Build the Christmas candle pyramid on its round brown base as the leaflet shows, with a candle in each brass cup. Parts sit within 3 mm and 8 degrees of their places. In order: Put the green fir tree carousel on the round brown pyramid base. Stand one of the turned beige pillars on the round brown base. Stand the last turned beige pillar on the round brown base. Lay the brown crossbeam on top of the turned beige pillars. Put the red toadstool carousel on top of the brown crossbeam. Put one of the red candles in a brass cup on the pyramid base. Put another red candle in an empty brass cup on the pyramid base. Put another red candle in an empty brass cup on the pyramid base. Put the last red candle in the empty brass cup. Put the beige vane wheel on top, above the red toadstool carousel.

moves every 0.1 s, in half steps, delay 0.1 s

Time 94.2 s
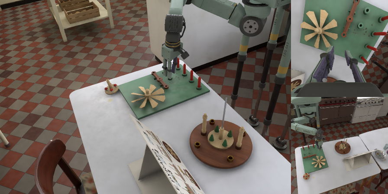C539 R509675508492599510578500563032e540611588

R469560575503534503500
R478560554503528503500
R486552531501522501500
R495530511501512501500
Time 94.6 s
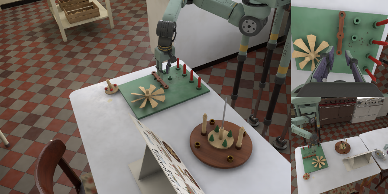C539 R504686519493599513588500547032e542616595

hold
hold
hold
R499498501500510500500
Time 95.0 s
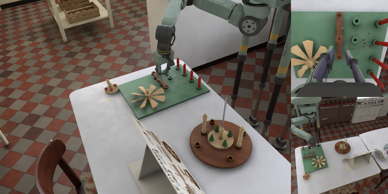C539 R504689520493599513590500544032e542616595

R494498503500522500500
R492496506499530501500
R492494506497536500500
R492494506497538500500
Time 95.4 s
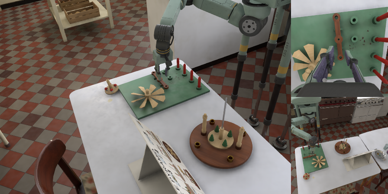C539 R502688521495599514596501527032e542615595

R490496504499538501500
R489496506499536501500
R490494507497538500500
R492494506497538500500
